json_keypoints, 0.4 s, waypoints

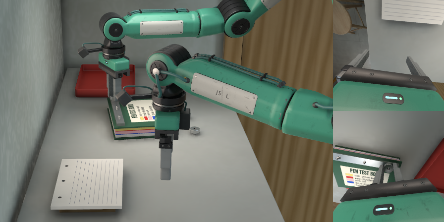R 718 -149 63, -1 0 -100, 57 -82 -1, 27. L 540 357 122, 0 0 -100, 0 -100 0, 110. Base. Camera 509 1388 668, 3 -92 -39, -100 -4 3
{"right": {"points": [718.6, -149.3, 182.9, 704.4, -129.9, 63.0, 731.0, -168.3, 62.8]}, "left": {"points": [540.3, 357.7, 241.7, 540.1, 292.4, 121.8, 540.0, 422.4, 121.6]}, "base": [0.0, 0.0, 0.000]}

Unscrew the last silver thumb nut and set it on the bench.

{"right": {"points": [718.9, -149.3, 183.9, 699.5, -149.3, 64.0, 736.4, -150.6, 63.7]}, "left": {"points": [540.3, 357.5, 241.6, 540.2, 292.4, 121.7, 540.1, 422.4, 121.6]}, "base": [-0.1, 0.0, 0.000]}
